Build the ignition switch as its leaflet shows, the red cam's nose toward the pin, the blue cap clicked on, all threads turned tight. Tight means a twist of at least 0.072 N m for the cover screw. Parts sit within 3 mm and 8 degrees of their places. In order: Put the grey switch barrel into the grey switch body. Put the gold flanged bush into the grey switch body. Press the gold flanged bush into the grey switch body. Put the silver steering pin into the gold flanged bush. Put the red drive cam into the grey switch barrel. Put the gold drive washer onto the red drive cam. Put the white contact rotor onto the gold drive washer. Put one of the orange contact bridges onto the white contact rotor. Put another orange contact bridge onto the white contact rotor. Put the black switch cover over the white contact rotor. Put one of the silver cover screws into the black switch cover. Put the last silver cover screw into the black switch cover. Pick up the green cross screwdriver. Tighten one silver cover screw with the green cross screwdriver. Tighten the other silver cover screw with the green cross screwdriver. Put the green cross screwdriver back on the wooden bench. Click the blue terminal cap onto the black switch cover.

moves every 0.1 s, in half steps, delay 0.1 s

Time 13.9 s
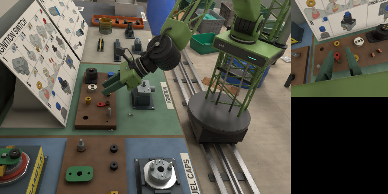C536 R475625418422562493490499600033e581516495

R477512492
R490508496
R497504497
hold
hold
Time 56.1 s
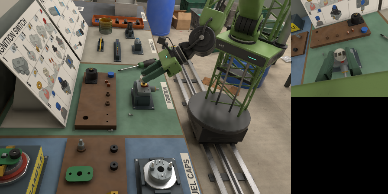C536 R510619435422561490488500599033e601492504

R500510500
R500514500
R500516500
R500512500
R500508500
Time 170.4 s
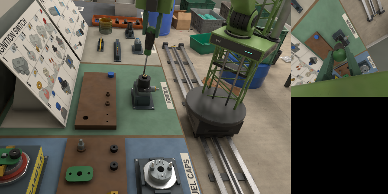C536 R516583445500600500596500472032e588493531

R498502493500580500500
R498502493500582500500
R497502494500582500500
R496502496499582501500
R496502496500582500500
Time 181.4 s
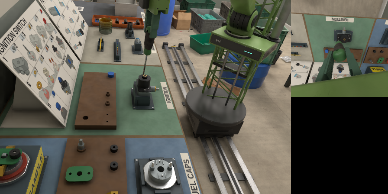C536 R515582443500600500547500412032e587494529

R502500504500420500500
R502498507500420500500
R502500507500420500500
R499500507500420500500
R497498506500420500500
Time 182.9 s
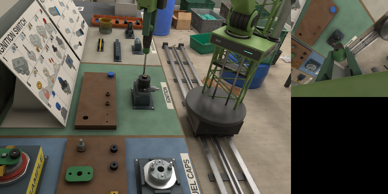C536 R513583446500600500541500591032e587493532

R500506500500490500500
hold
hold
hold
R501502499499534499500
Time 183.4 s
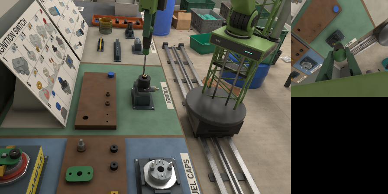C536 R513583446500600500534500594032e587493532

R504502498500568500500
R506502497500580500500
R506502497500580500500
R506502497499580499500
R506502497499580499500
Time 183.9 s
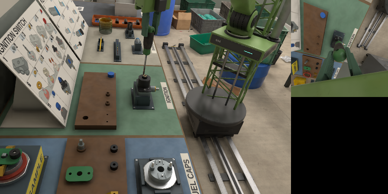C536 R515584446500600500582500557032e587493531

R504502496500580500500
R503502494500580500500
R503502494500580500500
R501502493500580500500
R501502493500580500500
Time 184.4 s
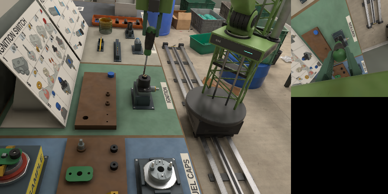C536 R516584445500600500599500485032e588493531

R501502493500580500500
R500502494499580501500
R498502493500578500500
R496502493500578500500
R497502494500580500500
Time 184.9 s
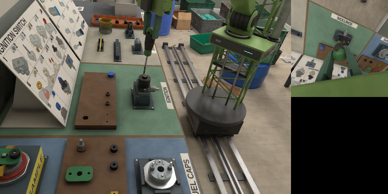C536 R515584443501600500562500421032e587494530

R496502496499582501500
R496502496500582500500
R493502496500582500500
R494502497501582501500
R493502499501582501500
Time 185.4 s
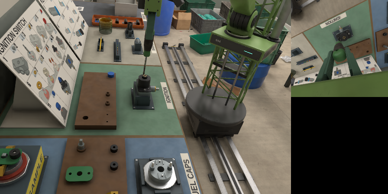C536 R514584442501600500496500400032e586496529

R494502500500582500500
R493502502500582500500
R493502502501582501500
R494502503501582501500
R495502506500582500500
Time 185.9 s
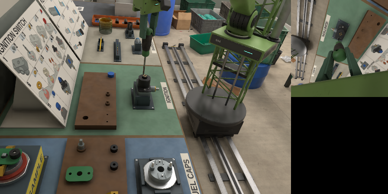C536 R513584442500600500427500431032e585497529

R495502506500584500500
R496502504501584499500
R497502506503582500500
R497502506501582499500
R499502507500582500500
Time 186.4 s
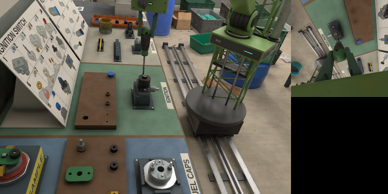C536 R511584443500600500401500511032e585496529

R499500507500570500500
R500494503501530499500
R500490500501486499500
R501492496500450500500
R503496494500428500500
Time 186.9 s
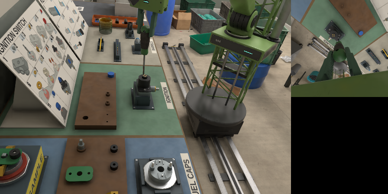C536 R511583444500600500407500537032e585496530

R501500493500420500500
R503500494500418500500
R504498496500420500500
R504498496500420500500
R504500496499420499500
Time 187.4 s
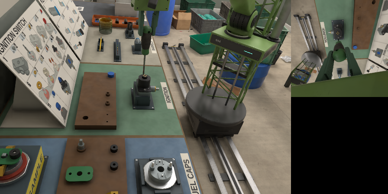C536 R512582442500600500407500463032e585496529

R506498497499420499500
R504500498500420500500
R507500498500418500500
R507500498500418500500
R507498501500420500500
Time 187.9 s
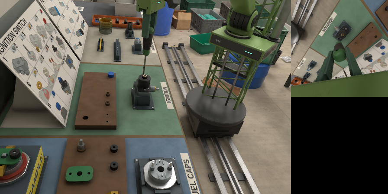C536 R513583442500600500459500409032e586496529

R506498503500420500500
R506500503500420500500
R506502503500420500500
R504500504500420500500
R503500506500420500500
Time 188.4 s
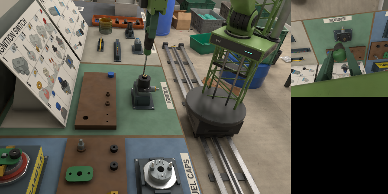C536 R515582442500600500533500406032e587495529

R503500506500418500500
R503500506500418500500
R503498506500420500500
R502498507500420500500
R499500507500420500500
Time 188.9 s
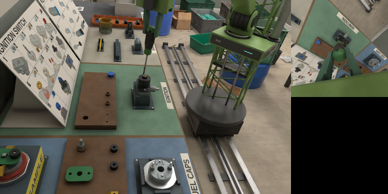C536 R516582444500600500589500455032e588493530

R497500506500420500500
R497498506500420500500
R497498506500420500500
R496500504500420500500
R496500504500418500500
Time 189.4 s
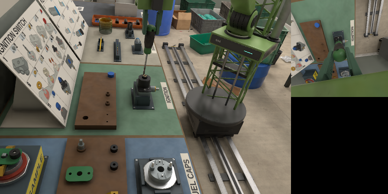C536 R515582446500600500596500529032e588493531

R496498504500418500500
R494498503499420501500
R493500502500420500500
R493502502500430500500
R494510500500454500500
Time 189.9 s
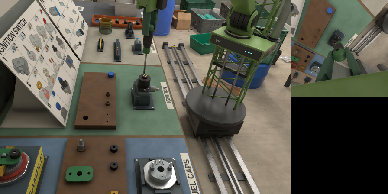C536 R514582446500600500549500587032e587493532

R499512501500476500500
R500506500500490500500
hold
hold
R503502500500534500500
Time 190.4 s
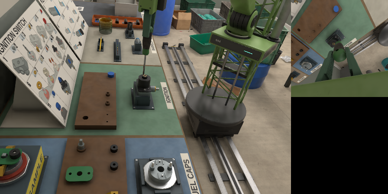C536 R513584446500600500534500594032e586493532

R504502498500568500500
R506502497500580500500
R506502497500580500500
R506502497500580500500
R504502496499580499500
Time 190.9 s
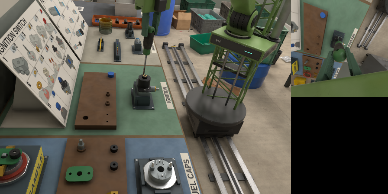C536 R514584446500600500578500562032e587493531

R504502496500580500500
R505502494500580500500
R503502494500580500500
R501502493500580500500
R501502493500580500500
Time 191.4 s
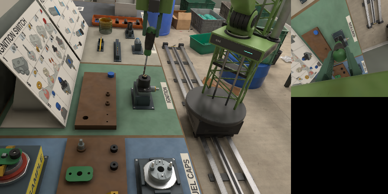C536 R516584445500600500599500484032e588493531

R501502493499580501500
R500502494499578501500
R498502493500578500500
R496502493500580500500
R497502494500580500500
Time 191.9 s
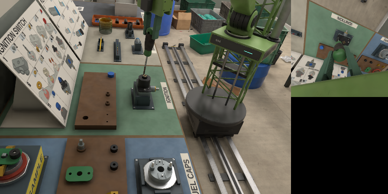C536 R515584443501600500561500421032e587494530

R496502496499580501500
R496502496500582500500
R493502496500582500500
R493502496500582500500
R493502499501582501500
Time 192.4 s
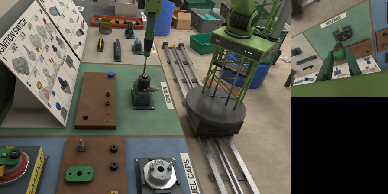C536 R514584442501600500489500401032e586496529

R494502500501582501500
R493502502500582500500
R493502502500582500500
R494502503501584501500
R496502504501584501500
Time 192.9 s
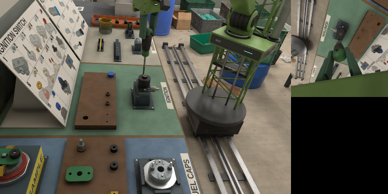C536 R512584442501600500422500437032e585497529

R495502506500582500500
R495502506501582499500
R497502506501582499500
R499502507501582501500
R499502507500582500500
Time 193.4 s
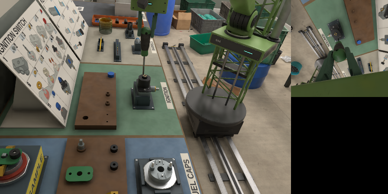C536 R511584443500600500400500503032e585496529

R499500504501570499500
R499494501501530499500
R501490499500486500500
R501490499500450500500
R501496496500428500500
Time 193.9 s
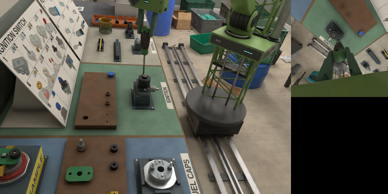C536 R511582444500600500407500537032e585496530

R501502493500420500500
R503498494500418500500
R503498494500420500500
R504500496500420500500
R506500497500420500500
